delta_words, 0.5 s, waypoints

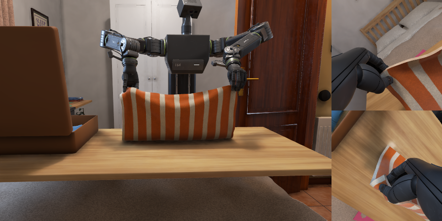R -160 61 909, 4 58 -81, 1 81 58, 0, tips 19 42 100, 16 53 106, 5 47 105, -10 43 103, -23 44 92. L 276 55 931, -8 96 -25, -4 25 97, 0, tips 13 -39 102, 17 -51 106, 3 -49 105, -11 -43 103, -23 -45 92. Base. Camera 1090, 0 15 99, 100 0 0

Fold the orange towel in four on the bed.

R right 2 down 40 near 46 tipaway 3t499524484i500473488m500491495r500500500 L right 2 down 42 near 48 tipaway 0t505471481i499523489m501511495r500500500 B500500500
